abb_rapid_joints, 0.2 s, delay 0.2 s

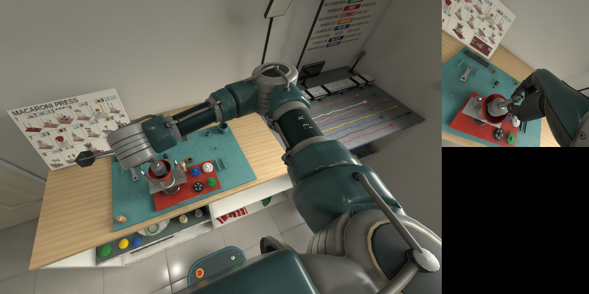R joints 83 19 -94 118 44 -95 102, 463 75 299, 1 2 -100, 100 -4 1, 2, tips 15 35 124, 16 58 126, 7 45 63, -10 43 56, -22 42 51. Torso joints 852. Base. Camera 121 -28 762, 53 -20 -83, -36 -93 0
MoveAbsJ [83.0,18.7,-94.4,118.0,43.8,-94.6,101.7], vmax, fine, tool0;
g_MoveTo 1.6;
Set_thumb [15.2,34.9,124.2];
Set_index [15.7,58.1,125.6];
Set_middle [6.6,44.9,62.7];
Set_ring [-10.1,43.0,55.7];
Set_little [-22.1,42.1,50.5];
Set_torso [852.2];
Set_base [0.0,0.0,0.0];

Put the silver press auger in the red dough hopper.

MoveAbsJ [82.0,19.1,-95.1,117.8,42.3,-93.7,102.0], vmax, fine, tool0;
g_MoveTo 0.4;
Set_thumb [17.0,49.0,119.3];
Set_index [18.1,43.9,120.5];
Set_middle [6.6,44.9,62.6];
Set_ring [-10.2,43.2,55.6];
Set_little [-21.5,41.7,50.9];
